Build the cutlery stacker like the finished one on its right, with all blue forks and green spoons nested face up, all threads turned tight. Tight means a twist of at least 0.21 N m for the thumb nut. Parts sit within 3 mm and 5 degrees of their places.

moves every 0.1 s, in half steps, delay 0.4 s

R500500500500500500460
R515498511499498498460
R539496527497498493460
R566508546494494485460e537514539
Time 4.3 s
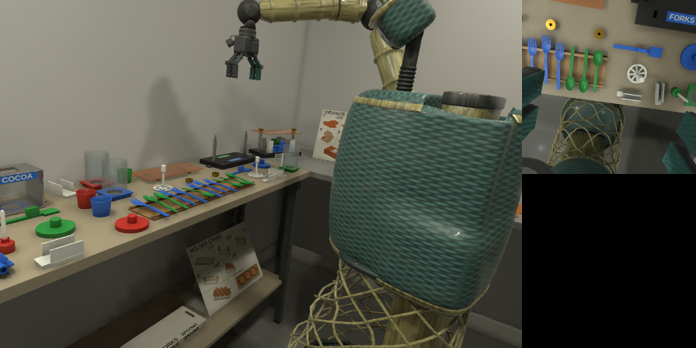C516 R485503592499600500567500574112e603433610

R583530559489490479471e536526557
R581560560486488471500e523536562
R573580552485488467500e502542562
R562596542481486464500e484550561
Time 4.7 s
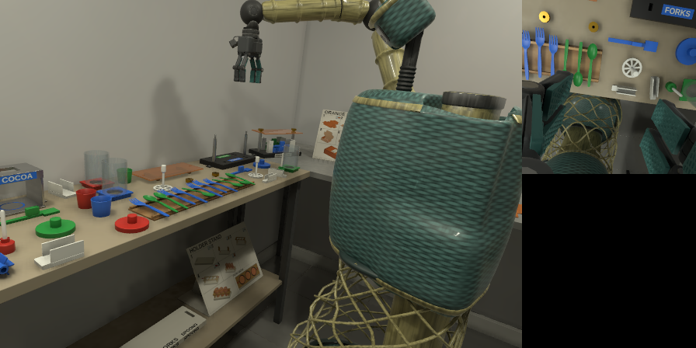C516 R490503596503600499566499575067e606433611

R554604536480486463500e467554557
R548612532480486463500e455560555
R542612528479486465500e449562551
R537616522477488466500e444568549
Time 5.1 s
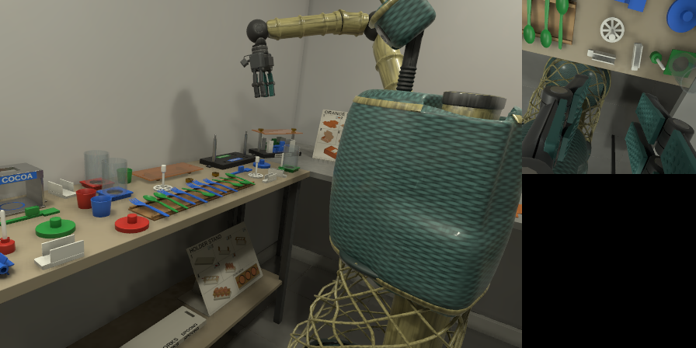C516 R507517608524596489558495581047e612441624

R532618519477488466500e439574546
R525616518480490472500e439576542
R523616514481492475500e444576538
R519600510486494482500e454566530
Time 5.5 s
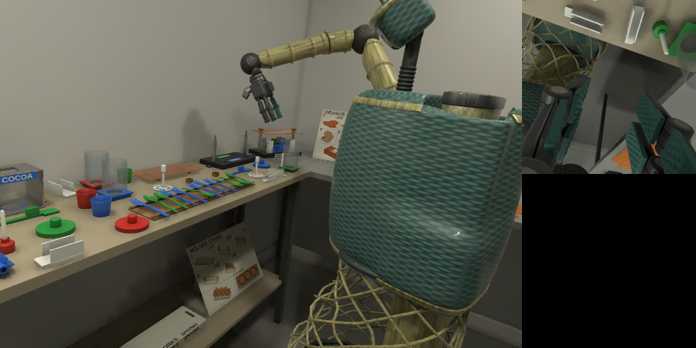C516 R517541615550584478547494588047e604453636

R512580508491496489500e465552521
R506546504e481530512
R504518500
hold
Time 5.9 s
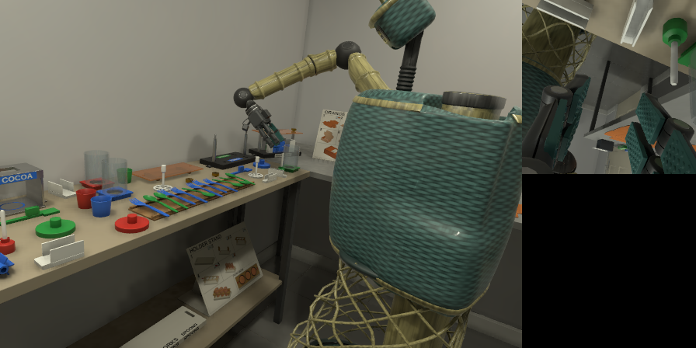C516 R523567619568567471540499591047e591469646

hold
hold
hold
R494522502499498498490
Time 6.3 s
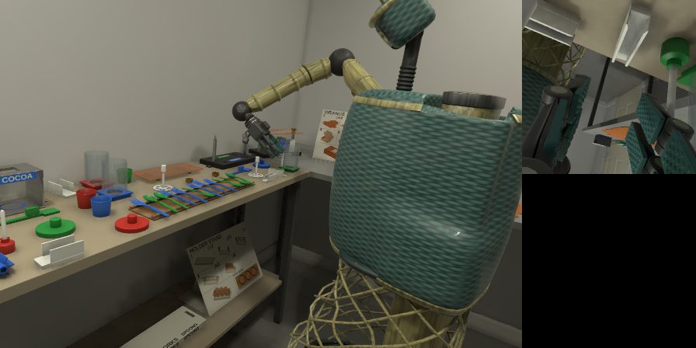C516 R525575620570564470539500592047e586477649

R490546506
R487564510500500500500e471538509
R488564507e474540511
R494556502e477534507
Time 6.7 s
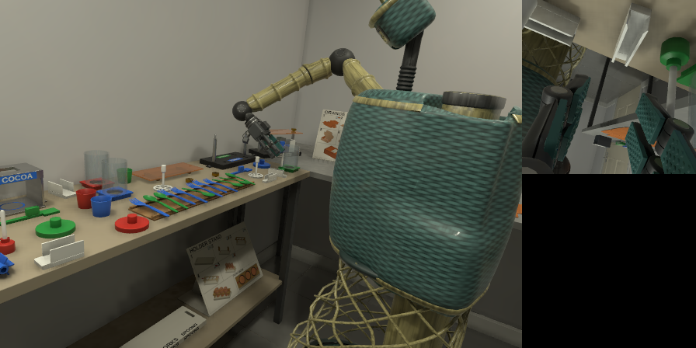C516 R524576620570565470539500592046e587477649

R498546501e485526506
R500526500
hold
R499498498
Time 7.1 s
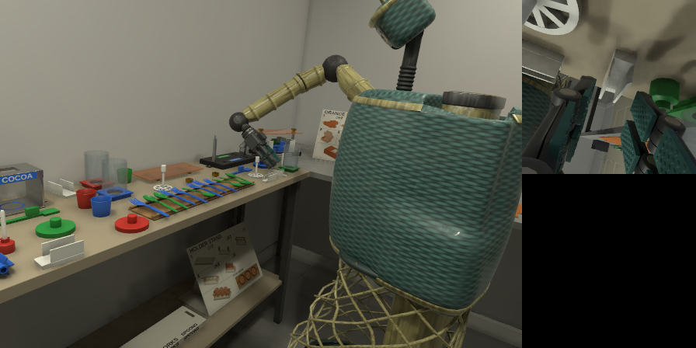C516 R522589622571564470539500592037e581484650

hold
hold
hold
R500498500500500500463
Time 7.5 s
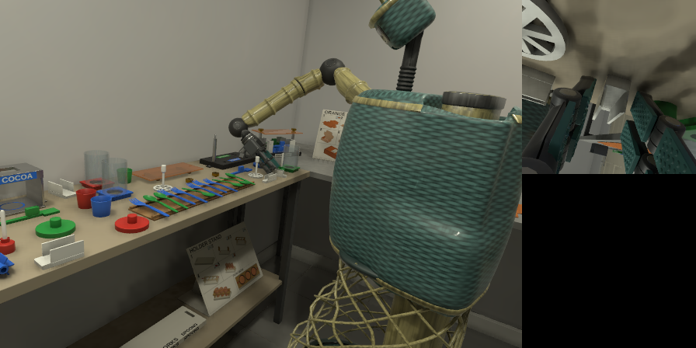C516 R522594622571564470539500592037e579488651

hold
hold
hold
hold
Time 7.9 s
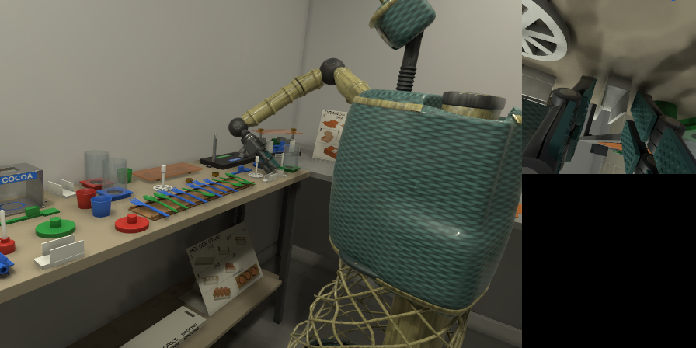C516 R522594622570564470539500592037e578488651

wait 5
R500484500
R496456502
R483432511492496512500e532476504
R460422525476488531500e555492523
R444426538464480549500e566510536
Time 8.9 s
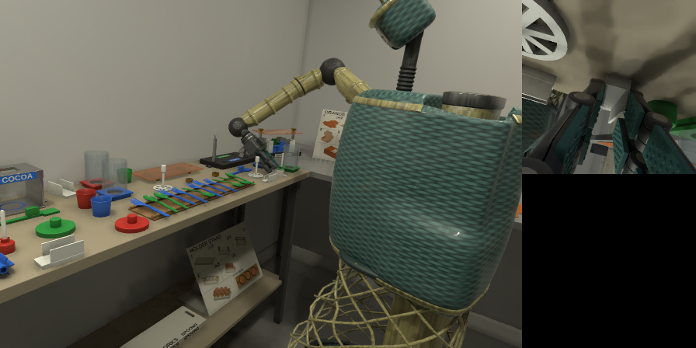C516 R522594622570564470539500592020e578487651

R439440542459476558500e569526541
R437450541461472563500e565536543
R435460542467470567500
R434468544471468572500
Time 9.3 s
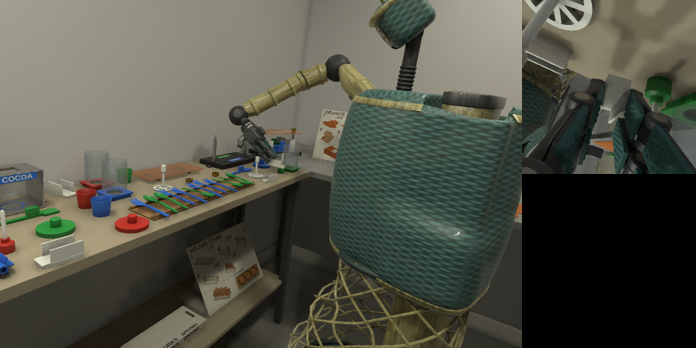C516 R517581624564569468534512593020e585483653

R434478544476468573500
R431484543482466572500e541556533
R429488544489464574500e534560531
R426494547496466575500e531560528
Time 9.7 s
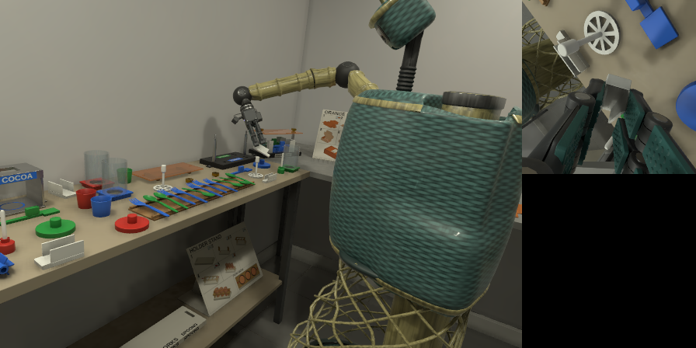C516 R504569634536583457500546589020e599490661

R427500549501468575500e528562525
R423510551506468578500e521568524
R418518553511468575500e517574521
R426526547512476562500e502570516
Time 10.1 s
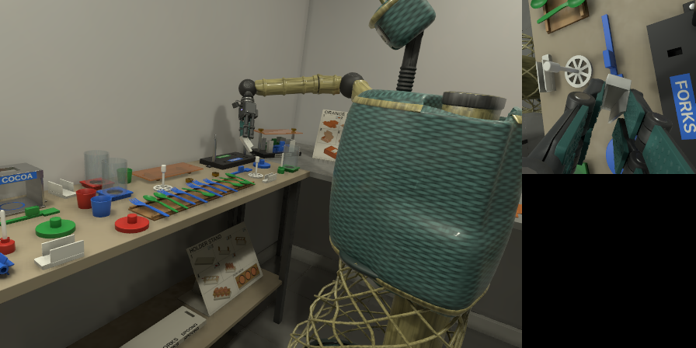C516 R489565644503587450452545576020e607501668

R440532538510486541500
R462528522506494521500
R481514508
hold
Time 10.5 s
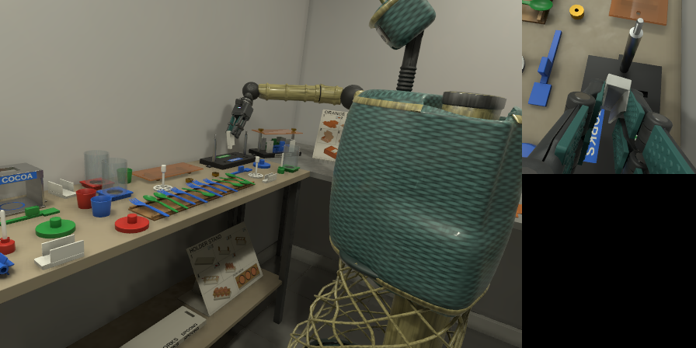C516 R473566655469581450420506560020e611515672

hold
hold
hold
hold
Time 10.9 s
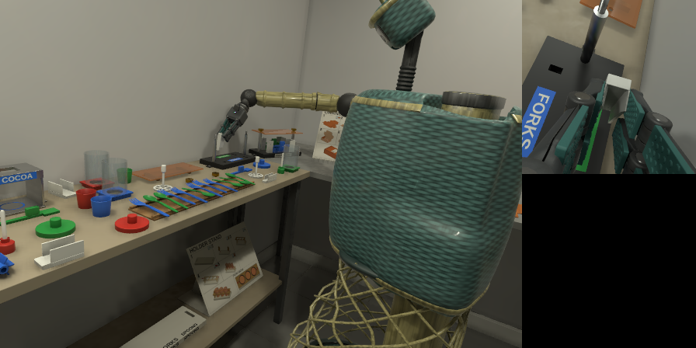C516 R464571661457576451417487554020e608522673

R499500498
hold
R499500498
hold
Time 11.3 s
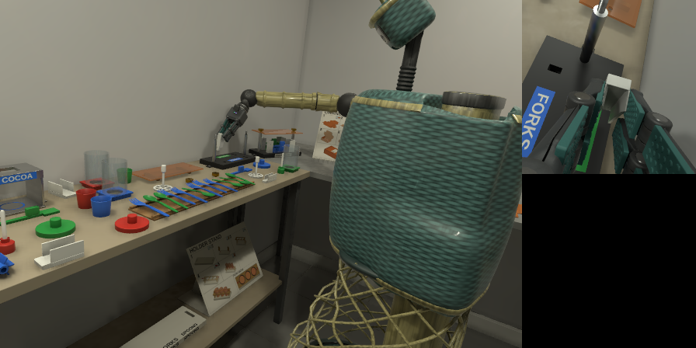C516 R464571661457576452417487554020e608522673

hold
R506494483523498497500
R511490468547496494500
R515488457565492491500e491398473
R515496457576490484500e473388461
R513508464580490478500e450382447
R513512469580488474500e429382432
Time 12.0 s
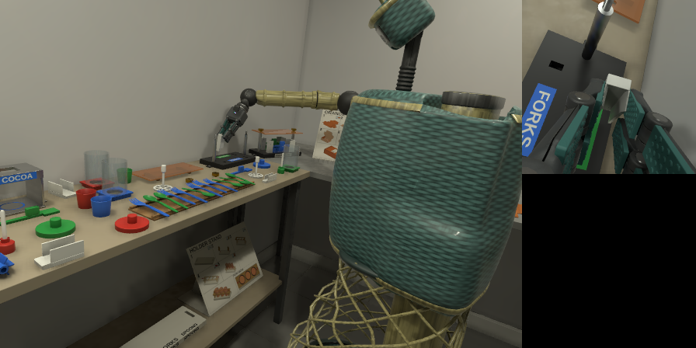C516 R465571659458581460416483552020e609520673

R514514471580488467500e409394420
R515516472576490465500e391408408
R511524474572492460500e380428402
R510528477568494459500e371450395
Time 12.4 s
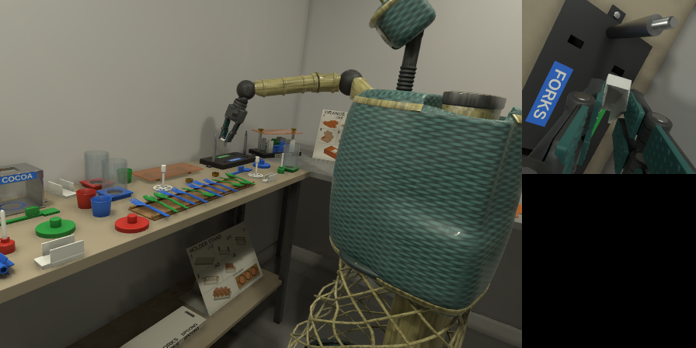C516 R468571651471595507410470532020e604497665

R509530479558496463500e381472404
R510528481545498468500e401490422
R506520489525500481500
R502508495508500493500
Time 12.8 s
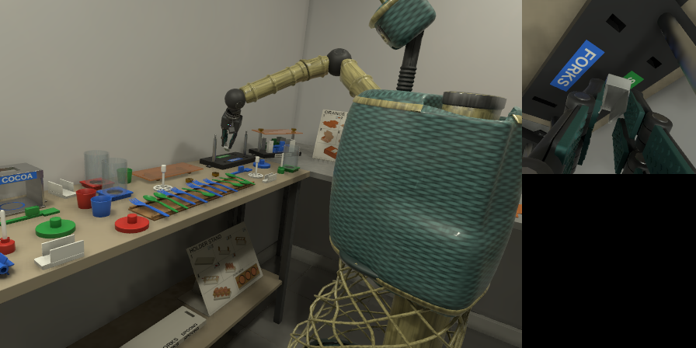C516 R471575645493583555402484511020e583477647

hold
R499498498500500500500
R497502499
R497516499
